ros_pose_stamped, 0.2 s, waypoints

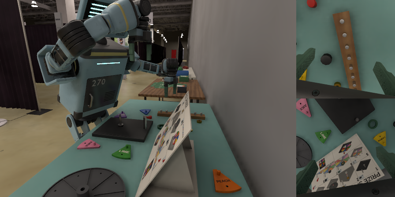R 432 -42 417, 0 0 -100, 0 100 0, 110. L 391 329 166, -1 -1 -100, 0 100 -1, 110. Base. Camera 915 -635 433, -58 77 -27, 80 60 0
right_pose: {position: {x: 0.4319, y: -0.0419, z: 0.4170}, orientation: {x: 0.000, y: 1.000, z: 0.001, w: 0.000}}
right_gripper: {position: 0.1100}
left_pose: {position: {x: 0.3911, y: 0.3290, z: 0.1661}, orientation: {x: 0.002, y: -1.000, z: 0.005, w: 0.004}}
left_gripper: {position: 0.1100}
base: {forward: 0.0000, left: 0.0000, turn_left: 0.000}

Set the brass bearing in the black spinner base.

right_pose: {position: {x: 0.4309, y: -0.0419, z: 0.4174}, orientation: {x: 0.000, y: 1.000, z: 0.000, w: 0.000}}
left_pose: {position: {x: 0.3898, y: 0.3293, z: 0.1661}, orientation: {x: 0.009, y: -1.000, z: 0.009, w: 0.006}}
base: {forward: -0.0004, left: 0.0000, turn_left: 0.000}
